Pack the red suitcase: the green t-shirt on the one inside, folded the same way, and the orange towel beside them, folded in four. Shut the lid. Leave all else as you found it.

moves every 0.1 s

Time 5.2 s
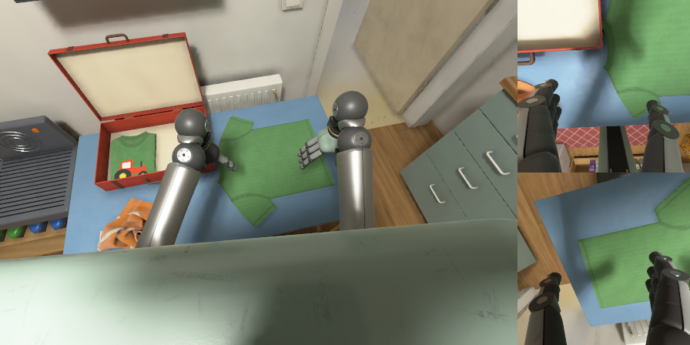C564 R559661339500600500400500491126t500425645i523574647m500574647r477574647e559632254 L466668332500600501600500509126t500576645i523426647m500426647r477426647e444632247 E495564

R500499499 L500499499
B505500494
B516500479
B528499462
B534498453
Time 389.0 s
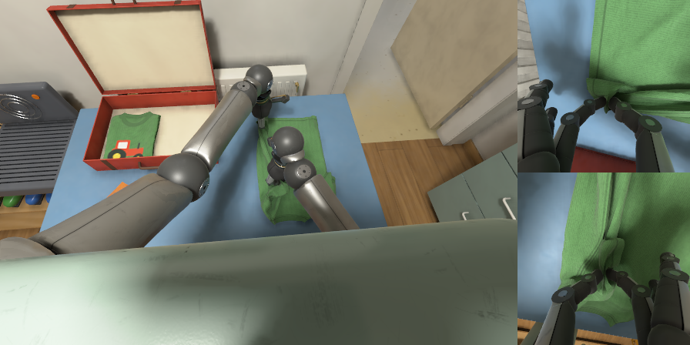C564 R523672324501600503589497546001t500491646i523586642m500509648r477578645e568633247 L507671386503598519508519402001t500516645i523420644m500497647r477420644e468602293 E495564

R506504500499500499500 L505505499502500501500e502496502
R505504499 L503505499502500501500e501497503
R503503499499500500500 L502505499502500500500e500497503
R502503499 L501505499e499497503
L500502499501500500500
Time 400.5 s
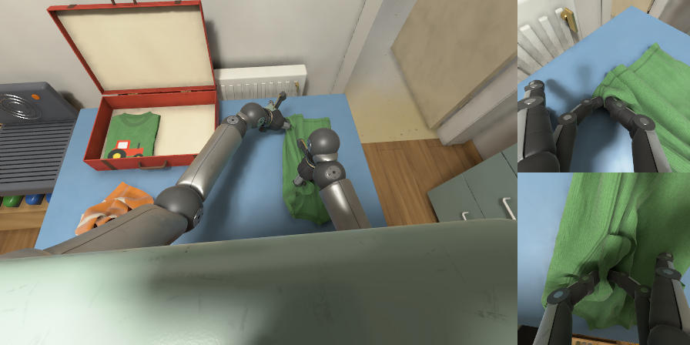C564 R546676325502600501589498546002t500488643i523584643m500508645r477585642e571633239 L529676389550571550569502428000t500510646i523411640m500492648r477410639e464615281 E495564

Li500502501
R498499499 L497498499499502501500i500503501r500503502
R496497499 L494497499498503502500i500503502r500502501
R494496499t500510496 L491496500497504503500i500504502
R492496498 L490495499496505505500t500486494i500505502m500520491r500501500
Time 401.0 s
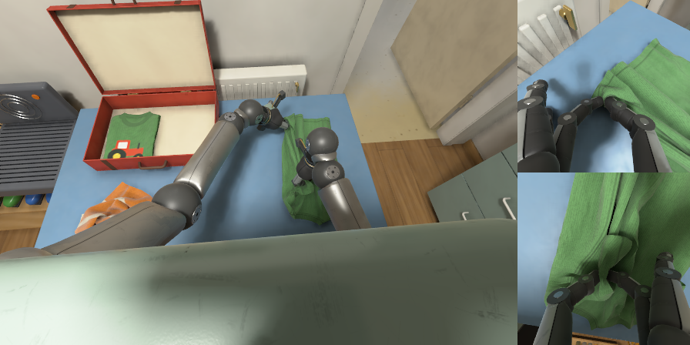C564 R544675325502600502589498546002t500488643i523584643m500508645r477585642e571633240 L527675389549574546566502425000t500510646i523415642m500492648r477414642e462614282 E495564

R492497498 L489493499496505505500t500490496i500503501m500514494r500502501
R492497498m500485493 L487494499495505505500i500502501r500503501
R491496498 L486495499495506506500i500502501
R490496499 L485495498495507507500r500502501
R489497499 L483496498495507507500i500501500r500503501
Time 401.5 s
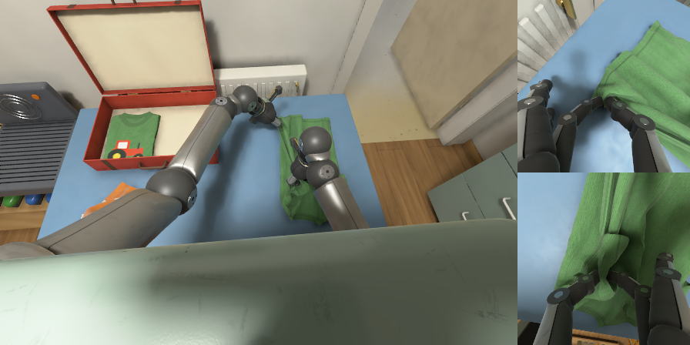C564 R540673324502600501589498546002t500488644i523584643m500508645r477585642e571633241 L520673388545582534558503418000t500510646i523420644m500492648r477418643e460609289 E495564

R488498499 L482497498495509508500
R488498499 L481497498496510508500
R488498499 L480496499496511509500t500489495m500515493
R487499499 L479498498495511509500t500490496m500514494
R487499499 L480497498496511509500t500489495m500516493
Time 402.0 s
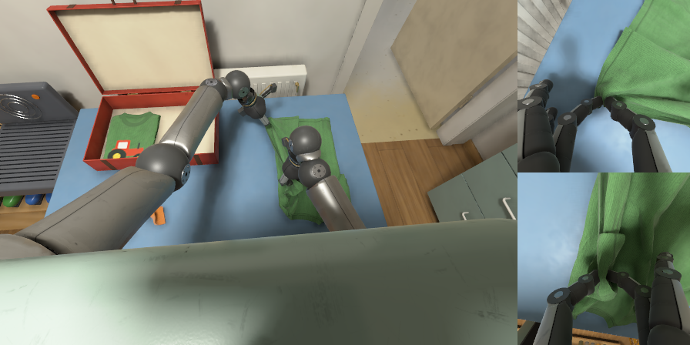C564 R533673324502600501589498546002t500488644i523584643m500508645r477585642e570633244 L510672388536591520541503409000t500510646i523420644m500492648r477420644e458599298 E495564

R487499498 L479498497496511508500t500490496m500514494
R488499498 L479497497497510508500
R488499499 L480498497498509507500
R489500499 L481499498498508506500
R489500498 L481500497499508505500e498482511
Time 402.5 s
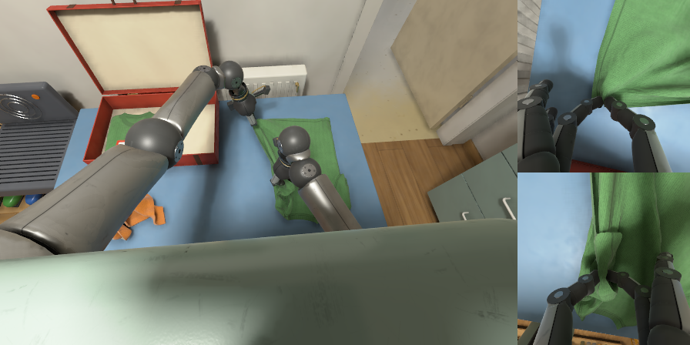C564 R527673324502600501589498546002t500488644i523584643m500508645r477585642e569633246 L499672387526596509524503403000t500510646i523420644m500492648r477420644e457589305 E495564

R489500498 L483500497499507505500e497486507
R490500499 L483500497499506504500e498490505
R491500499 L486500497499506504500
R492501499 L486500498500506504500
R493501498 L488501497500505503500r500499500e498499501
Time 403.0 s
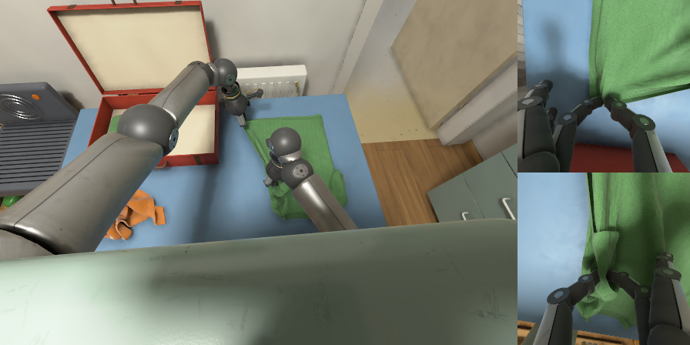C564 R522674324502600501589498546002t500488644i523584643m500508645r477585642e567633248 L491674386519598505511503401000t500510646i523420644m500492648r477420644e455585307 E495564

R496500498 L492500497500503502500e498501500
R498499499
L499498498
hold
hold
L500501498
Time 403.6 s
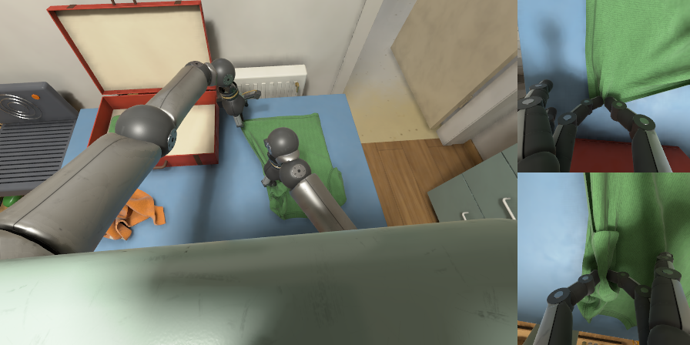C564 R521674323502600501589498546002t500488644i523584643m500508645r477585642e567633248 L488674386517598504509503400000t500510646i523420644m500492648r477419644e455585307 E495564

L501503498e503502499
L501503498e503504498
L501504498e503504498
Le502501499
hold
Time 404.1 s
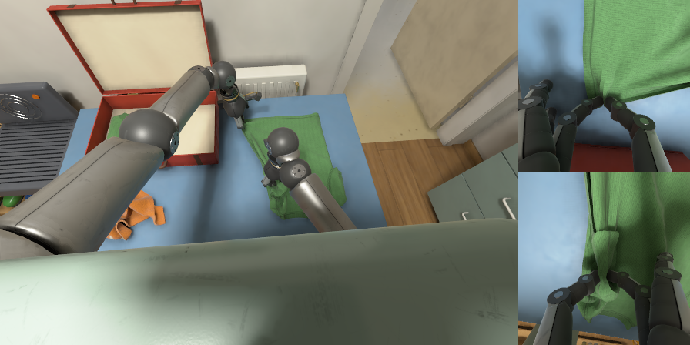C564 R521674323502600501589498546002t500488644i523584643m500508645r477585642e567633248 L489676386517598504509502400000t500510646i523420644m500492648r477419644e456587306 E495564

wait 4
L499499497
hold
hold
L500498498
hold
Li500499500
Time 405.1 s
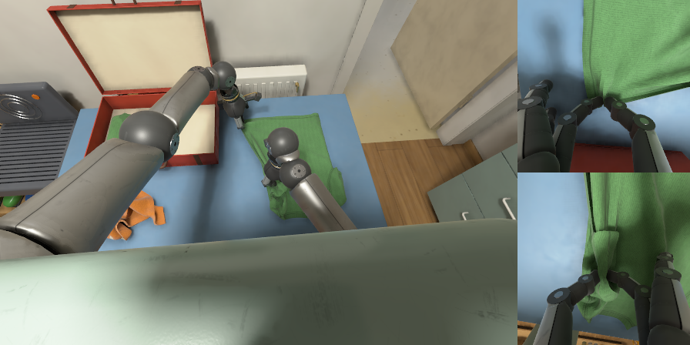C564 R521674323502600501589498546002t500488644i523584643m500508645r477585642e567633248 L489676386517598504509503400000t500510646i523420644m500492648r477419644e455587306 E495564

Lt500496497i500494497m500507496r500495497
Lt500507498i500487492m500494498r500486492
Lt500514499i500483489m500486499r500486492
Lt500515499m500484499r500487491
Lt500511500i500491493m500488500r500492493
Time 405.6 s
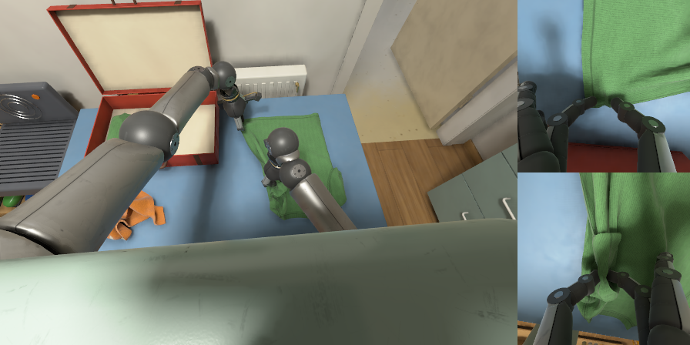C564 R521674323502600501589498546002t500488644i523584643m500508645r477585642e567633248 L489676386517598504509503400024t500522645i523403634m500480647r477404635e455587306 E495564

Lt500505500i500493495r500496496
Lm500498500r500497497
hold
Lr500496496
hold
Lr500495496
hold
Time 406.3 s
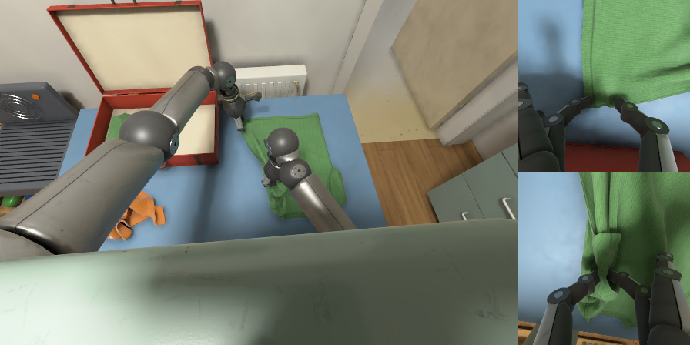C564 R521674323502600501589498546002t500488644i523584643m500508645r477585642e567633248 L489676386517598504509503400030t500525645i523397629m500477646r477404635e455587306 E495564

hold
R499494499 L499495497r500496497
R498488499 L499491497r500496496
R497484499 L499489498499500500500
R498483499 L499487498
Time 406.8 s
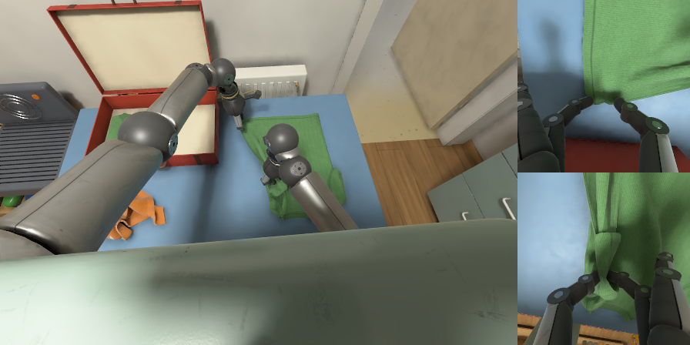C564 R520670323502600502589498546002t500488644i523584643m500508645r477585642e567633249 L489674386517598504509502400030t500525645i523397629m500477646r477399630e455588306 E495564

R498484500 L499486497
R499486500 L498486496499500500500
R499489499 L497485496
R501492500 L496484497499500500500
R506497500 L496485496
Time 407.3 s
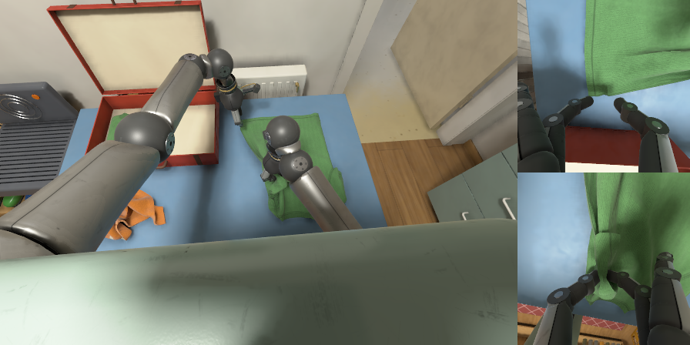C564 R520663324502600502589498546002t500488644i523584643m500508645r477585642e567632252 L488666385517599502509500400030t500525645i523397629m500477646r477397629e453588306 E495564

R512501501 L496484496
R517504502 L495485494
R520506502 L494485494
R518507501 L493486494
R514507501 L492486494
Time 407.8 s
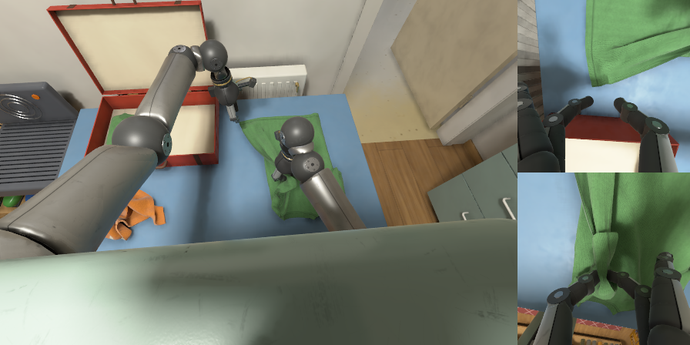C564 R529666325502600501589498546002t500488644i523584643m500508645r477585642e569633248 L484658383517598502509501400030t500525645i523397629m500477646r477397629e451590305 E495564

R511509501 L492487494
R510510500500500499500 L492488494
R508511500 L492490494
R507510500 L492491495e500500500
R505509500 L493492495e502501500
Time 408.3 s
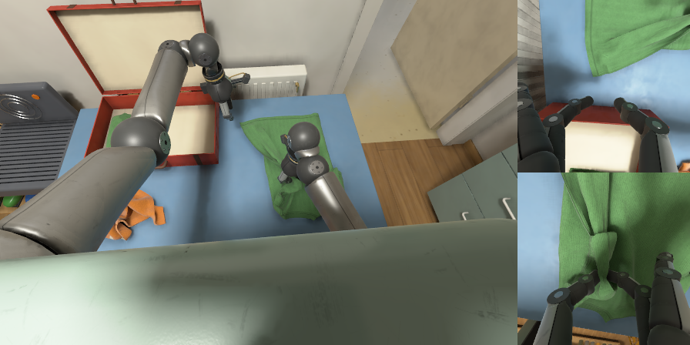C564 R534672326502600501589497546002t500488644i523584643m500508645r477585642e570633246 L480653381517598502509500400030t500525645i523397629m500477646r477397629e450590305 E495564

R504508500 L495494495e502501500
R502505499 L497496497e501500500
Le500499500
L499498498
hold
hold
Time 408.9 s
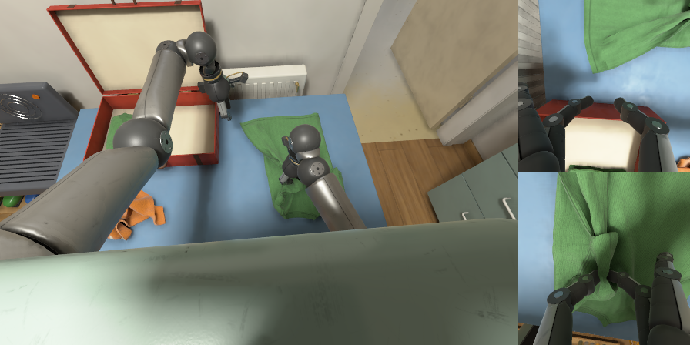C564 R534674326502600501589497546002t500488644i523584643m500508645r477585642e570633245 L479652380517599502509500400030t500525645i523397629m500477646r477397629e451591304 E495564

Rm500486493
Rt500504498i500508495m500493496r500505497
Rt500493500i500514490m500507500r500509494
Rt500485501i500512491m500516502r500515489
Rt500483501i500513489m500518502
Rt500488501i500511491m500513502r500510492
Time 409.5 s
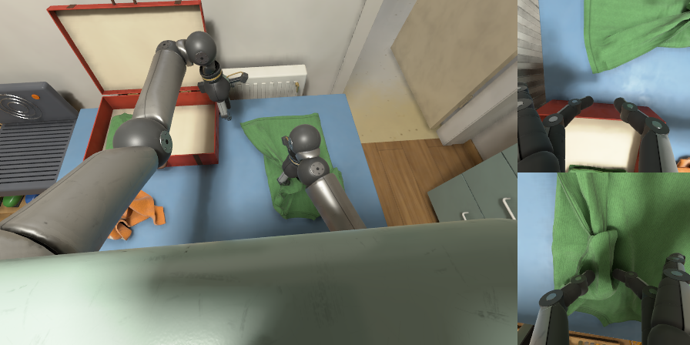C564 R534674326502600501589497546030t500476644i523595635m500523646r477599632e570633245 L479652380517599502509500400030t500525645i523397629m500477646r477397629e451591304 E495564

Rm500506501
Rt500498500
Ri500503498
hold
hold
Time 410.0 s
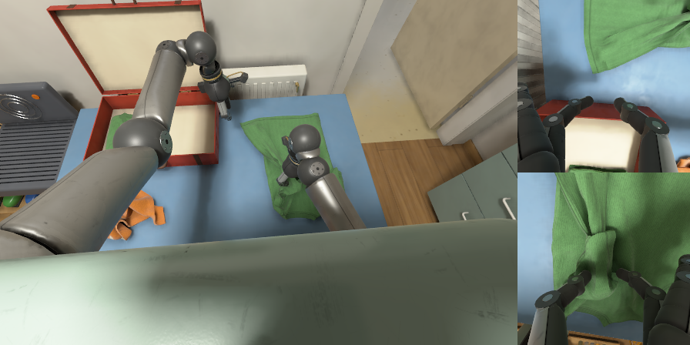C564 R534674326502600501589497546036t500472645i523602629m500526647r477602630e570633245 L479652380517599502509500400030t500525645i523397629m500477646r477397629e451591304 E495564

Le503503498
Le509509493
L501499498e514514490
Le514515488
L500499498e513515488
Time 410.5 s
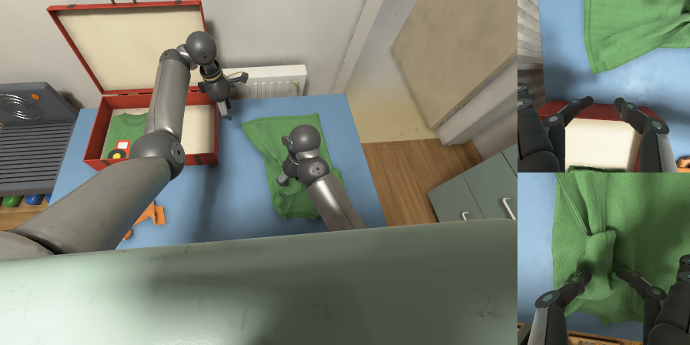C564 R534674326502600501589497546036t500472645i523603629m500526647r477602630e570633245 L479652380517598501509500400030t500525645i523397629m500477646r477397629e457596300 E495564

L499498498500500500500e510513488
Le508512489
L500499499e506511490
Le504510491
Le503509492
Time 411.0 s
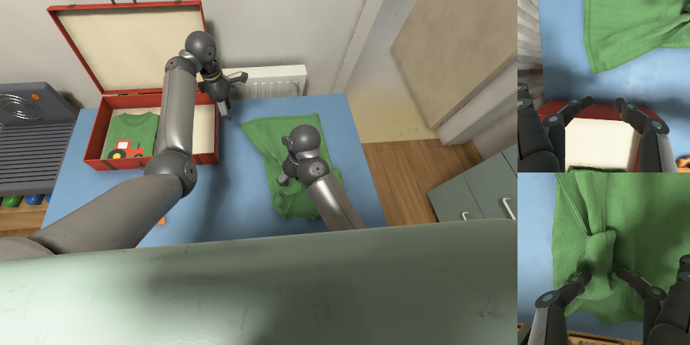C564 R534674326502600501589497546036t500472645i523603629m500526647r477602630e570633245 L479652380518598501509500400030t500525645i523397629m500477646r477397629e462603294 E495564

Le502508492
hold
Le500505495
hold
Le500504496
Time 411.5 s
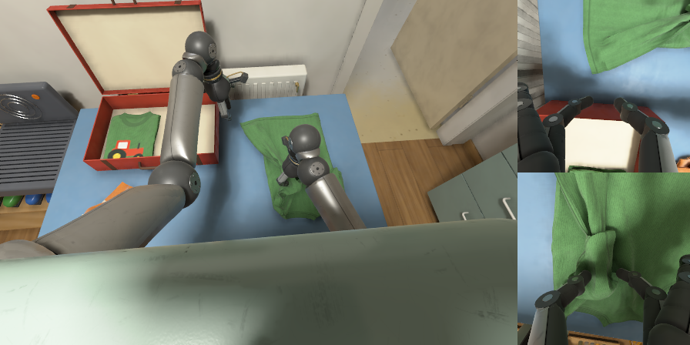C564 R534674326502600501589497546036t500472645i523603629m500526647r477602630e570633245 L479652380517598501509500400030t500525645i523397629m500477646r477397629e463606291 E495564

hold
hold
hold
R500492499500499500500 L492495497502502501500
R500484499 L485490496503504502500e491507495
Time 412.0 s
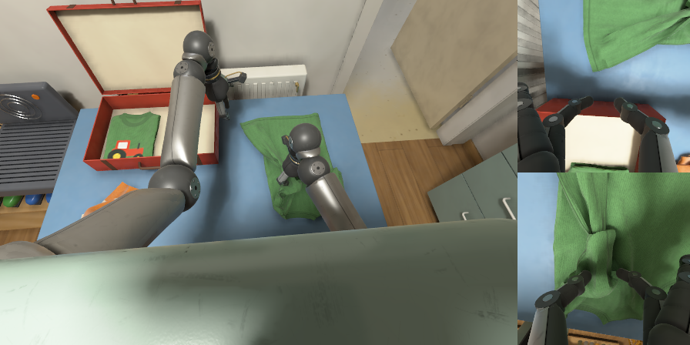C564 R534672326502600501588497547036t500472645i523603629m500526647r477602630e570633245 L477651379516599503507502400030t500525645i523397629m500477646r477397629e463608289 E495564

R500479500500498500500e496500505 L479486495504505503500
R499479500500497500500 L475483493506507504500
R499481501500495500500 L472484492506507505500
R500483502501492501500 L470486492506507505500
R500485505501490501500 L468487491506508505500
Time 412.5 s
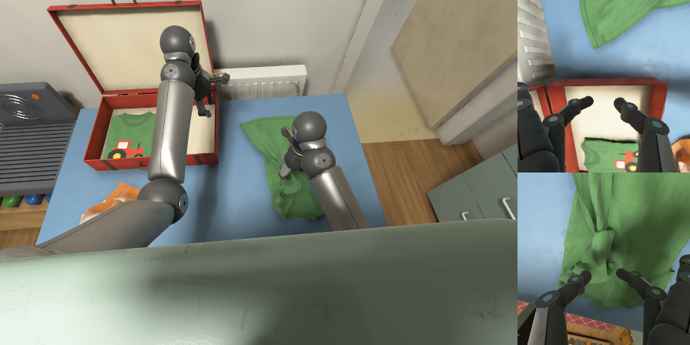C564 R534662327501600502583498556036t500472645i523603629m500526647r477602630e569633247 L462643376509599512494512401030t500525645i523397629m500477646r477397629e455614284 E495564

R499486507501489501500 L465488490507508506500
R499487511501489501500 L465490489507508506500
R499488513501488501500e474499507 L464491488507508506500
R499491514501488501500e468499505 L466492487507508506500
R498494514501489501500e478498510 L466493487508508505500
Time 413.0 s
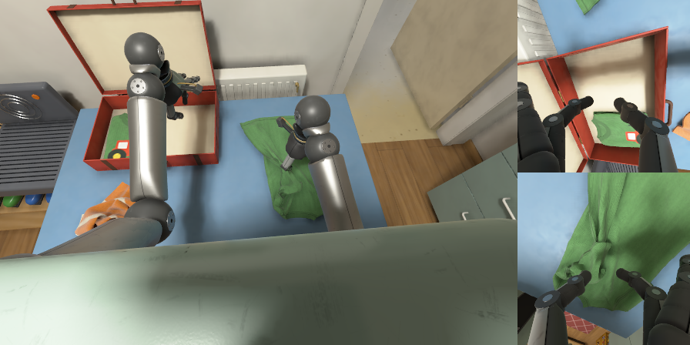C564 R534656334499600504569498572036t500472645i523603629m500526647r477602630e559632251 L443638370501597524477524406030t500525645i523397629m500477646r477397629e448620276 E495564

R498494516501490500500e497497518 L470495488507507505500
R499494518501491501500e502497520 L473496488506506505500
R500496516501493501500e498497515 L477498490505506504500
R499498512501494501500 L481499491504504503500
R499499506 L489499494502502502500
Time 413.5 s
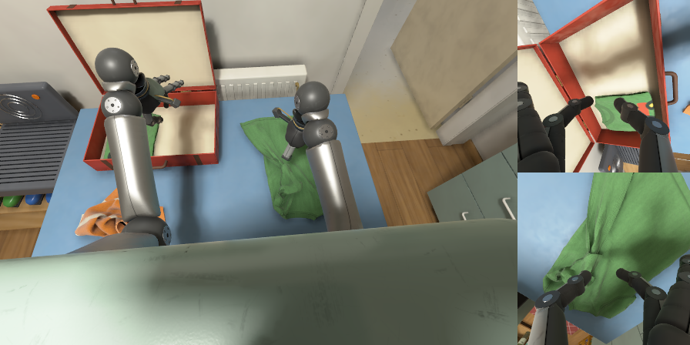C564 R533654342497600505558498581036t500472645i523603629m500526647r477602630e556631258 L430637365497594534465531411030t500525645i523397629m500477646r477397629e445625267 E495564

R500499501
hold
hold
hold
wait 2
R501500499 L501499500
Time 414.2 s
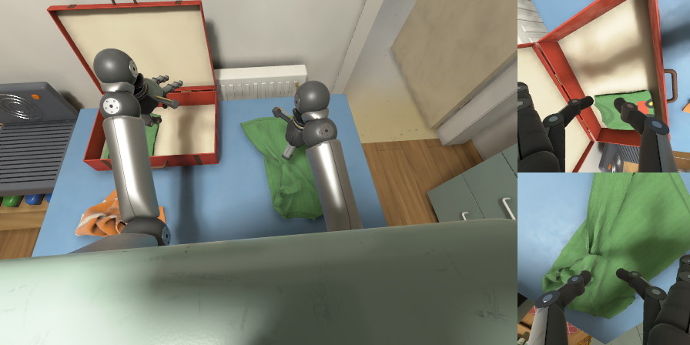C564 R533654342497600505558498581036t500472645i523603629m500526647r477602630e556631259 L430637365497594534465531411030t500525645i523397629m500477646r477397629e445625267 E495564

hold
hold
hold
R496499504500496500500t500501500m500497499r500501499
R490499509500492500500t500504499i500498502m500492498r500499500
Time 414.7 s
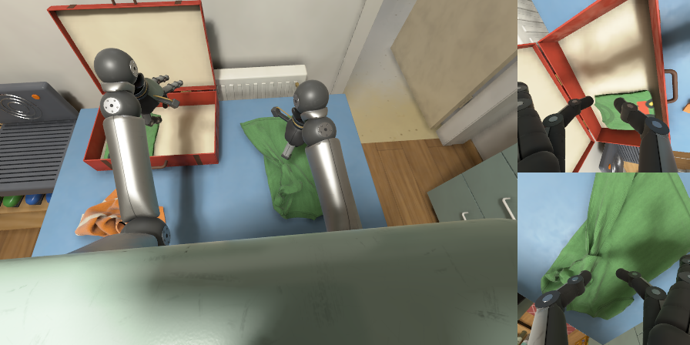C564 R532654344497600505555498584035t500473645i523603629m500525646r477602630e556631259 L430637366497594534465531411030t500525645i523397629m500477646r477397629e445625267 E495564

R486500514500490500500t500501500i500500501m500498499r500501499
R484500516500489501500m500501500r500503497
R483501518500488501500r500503498
R481502519500487501500m500502501r500504497
R479503520500485501500i500501499r500502498
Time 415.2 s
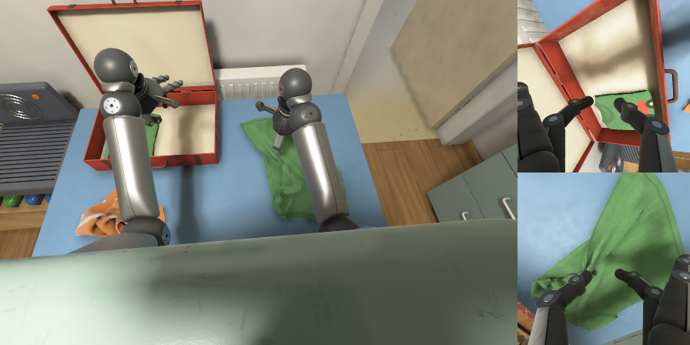C564 R522656353495600503535499594033t500474644i523601631m500525646r477602629e550627268 L430637366497594534465531411030t500525645i523397629m500477646r477397629e445625267 E495564

R478504522500484501500i500502498
R477504523500484501500
R477505523500483501500r500502498
R477506523500483501500
R477507523501483501500 L501499499
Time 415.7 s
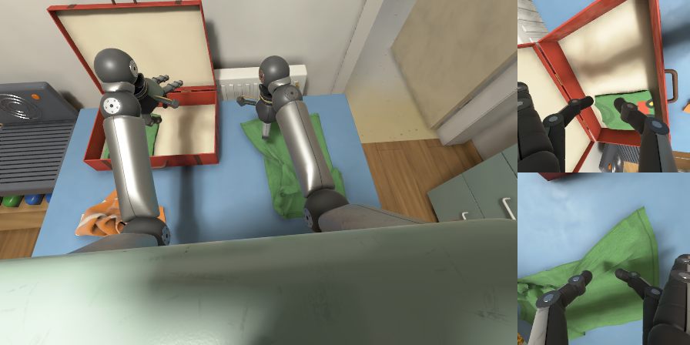C564 R510659366493600500504501600034t500474645i523601631m500525647r477601631e542620281 L430637365497594534465531411030t500525645i523397629m500477646r477397629e445625267 E495564

R478508522501484501500
R479510521501484501500
R480511520502485501500
R481512518502486500500
R483513516502487500500
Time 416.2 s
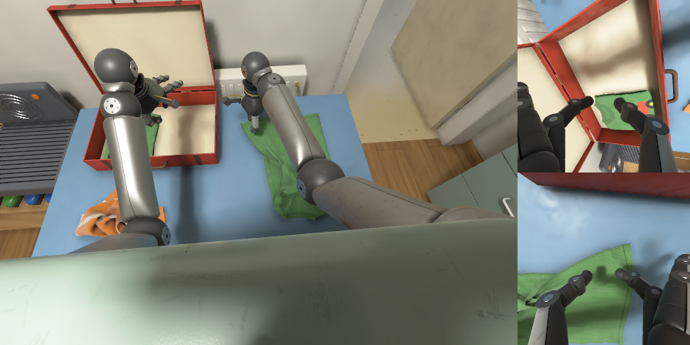C564 R498666378493600499475499597034t500474645i523601631m500525647r477601631e538609294 L430637365497594534465531411030t500525645i523397629m500477646r477397629e445625267 E495564

R485512515501489501500
R487511513501490501500
R490509510501492501500
R494505504501495501500
hold
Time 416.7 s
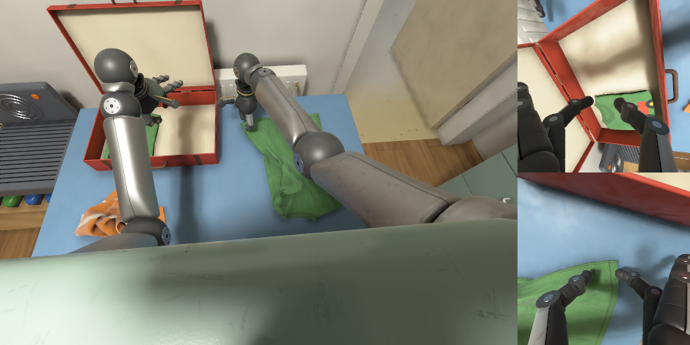C564 R493671383492600499461498592034t500474645i523601631m500525647r477601631e536599303 L431637365497594534465531411030t500525645i523397629m500477646r477397629e445625267 E495564

R501498499501500500500
hold
hold
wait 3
R501498498
hold
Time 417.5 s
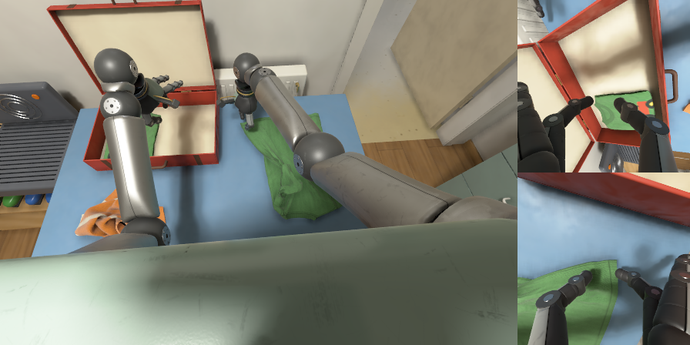C564 R493670383493600499462498592034t500474645i523601631m500525647r477601631e536599303 L431637365497594534465531411030t500525645i523397629m500477646r477397629e445625267 E495564

hold
hold
R501502498
R501505497
R501507497
R501508496
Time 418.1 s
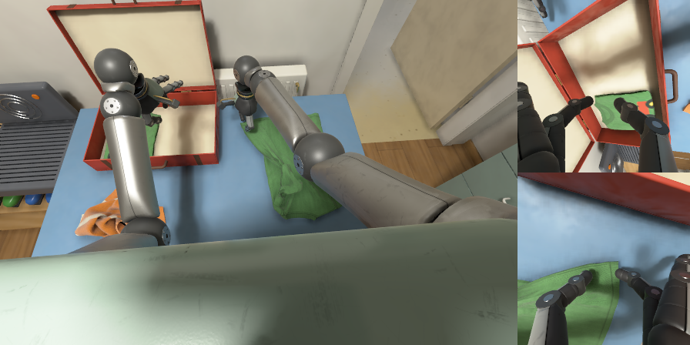C564 R493673383493600499462498592034t500474645i523601631m500525647r477601631e536599303 L431637365497594534465531411030t500525645i523397629m500477646r477397629e445625267 E495564

R502508496
R502509496
R501508497
R501506498
hold
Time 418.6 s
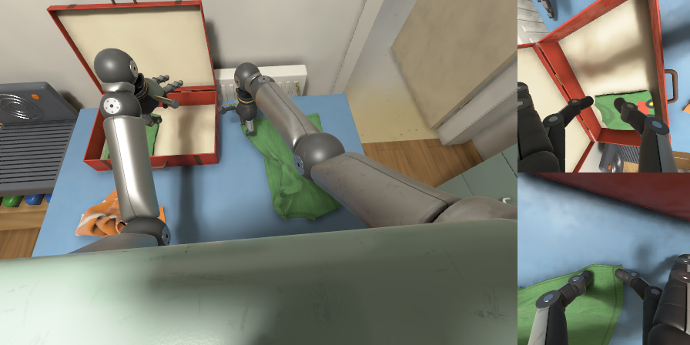C564 R493677382493600499462498592034t500473645i523601631m500525647r477601631e536599303 L430637365497594534465531411030t500525645i523397629m500477646r477397629e445625267 E495564

hold
Rt500500501m500501500
hold
Ri500502498m500499500r500502498
Rt500504500m500496500
Rt500505500
R501502498m500496500
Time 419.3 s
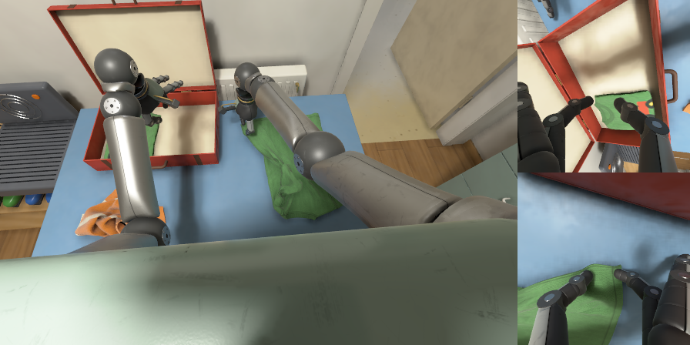C564 R493677382493600499462498592031t500474645i523601631m500523646r477600631e536599303 L430637366497594534465531411030t500525645i523397629m500477646r477397629e445625267 E495564

Rt500505500m500496500
Rt500504500m500496500
Rt500504500m500496500
Rt500504500m500496500
Rt500504500m500496500
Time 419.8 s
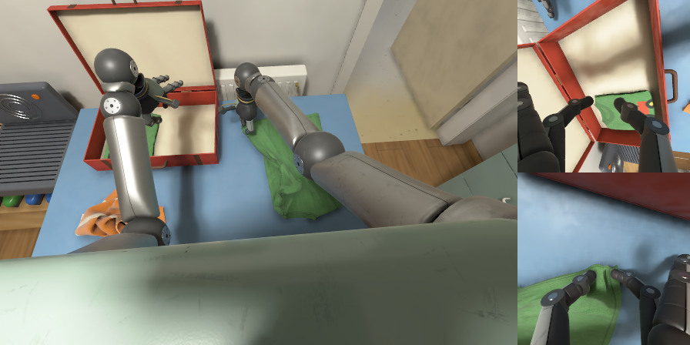C564 R493677382493600499462498592019t500480644i523600631m500517646r477600632e536599303 L430637366497594534465531411030t500525645i523397629m500477646r477397629e445625267 E495564

Rt500504500m500496500
Rt500504500m500496500
Rm500496500
Rt500504500m500496500
Rm500496500
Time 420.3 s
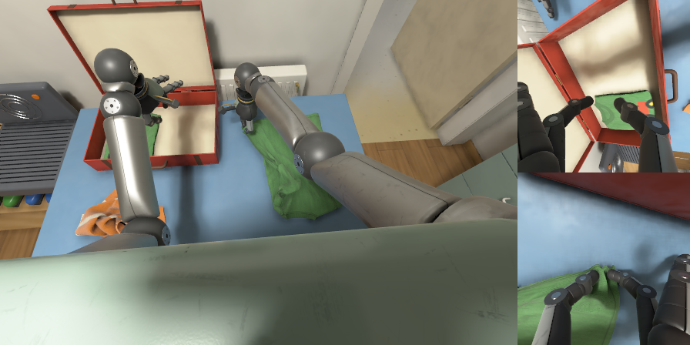C564 R493677382493600499462498592010t500485644i523600631m500512646r477600632e536599303 L430637366497594534465531411030t500525645i523397629m500477646r477397629e445625267 E495564

Rt500504500m500496500
Rm500496500
Rt500504500m500496500
Rm500495500
Rt500504500m500495500
Rm500495500
Rt500502499i500502498m500496498
Rt500507497i500500499m500488494r500501499
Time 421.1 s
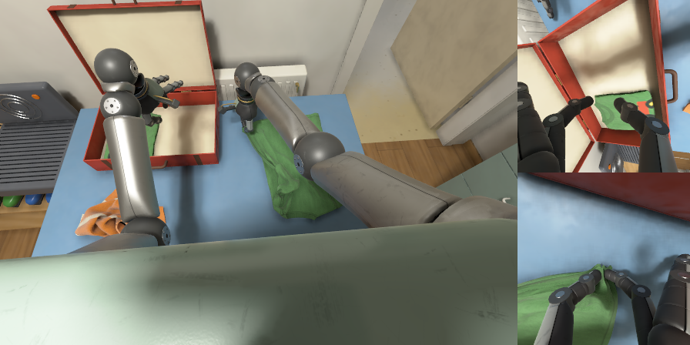C564 R493677382492600500462497592002t500488645i523600631m500508647r477600632e536599303 L430637366497594534465531411030t500525645i523397629m500477646r477397629e445625267 E495564

Rt500512495i500497503m500481491r500497502
Rt500513494i500494504m500479489r500494505
Ri500494505m500480490r500494505
Ri500493505r500496503
Ri500493504r500496503
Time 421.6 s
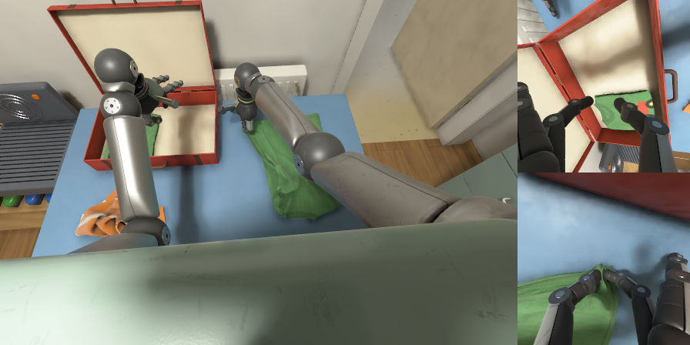C564 R493677382493600500462498592000t500489645i523593637m500507647r477593638e536599303 L430637366497594534465531411030t500525645i523397629m500477646r477397629e445625267 E495564

Ri500494504
Ri500495503
Ri500494503r500498501
Ri500496502
Ri500496502
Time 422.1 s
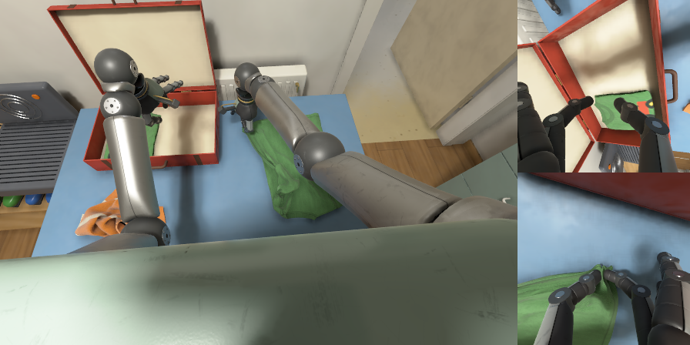C564 R493677382493600500462498592000t500489645i523583643m500507647r477588640e536599303 L430637366497594534465531411030t500525645i523397629m500477646r477397629e445625267 E495564

R501498498499501503500i500496502r500497501
R502495498498502506500r500496502
R502492499498503507500r500495503
R502489499498503508500i500498501r500495503
R502488499497504509500
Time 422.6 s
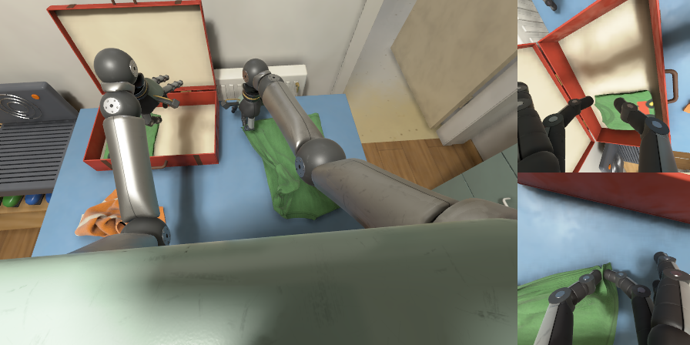C564 R493674382481598496466497594000t500489645i523579645m500507647r477582644e537602301 L430637365497594534465531411030t500525645i523397629m500477646r477397629e445625267 E495564

R503488499496504510500r500498501
R504488500496504511500
R505489501496505511500
R505490500496505512500
R505490501496505513500r500499500
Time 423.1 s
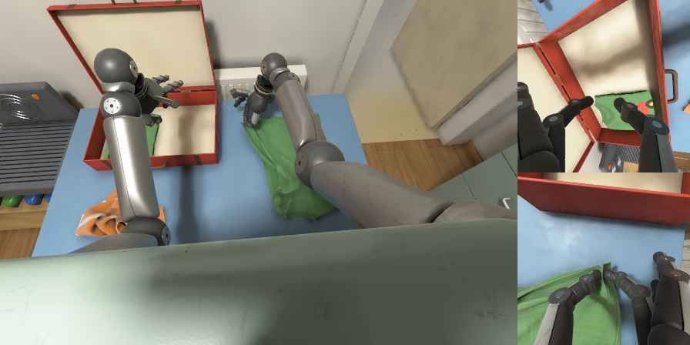C564 R495668382460591492475498597000t500489645i523578645m500507647r477581644e536603300 L430637365497594534465531411030t500525645i523397629m500477646r477397629e445625267 E495564

R505492501496505513500
R506493501496506513500r500499500
R507496501496507513500r500498501
R508498501497507513500
R510499501498508513500
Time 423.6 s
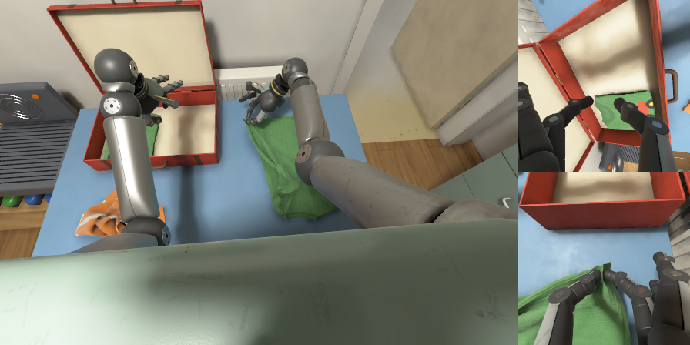C564 R498666384438578492487500599000t500489644i523578645m500507647r477578645e536602301 L430637365497594534465531411030t500525645i523397629m500477646r477397629e445625267 E495564

R513499502500508513500e507502502
R515500502500508512500
R516500503500509511500
R516500503500508511500
R517500502499507511500
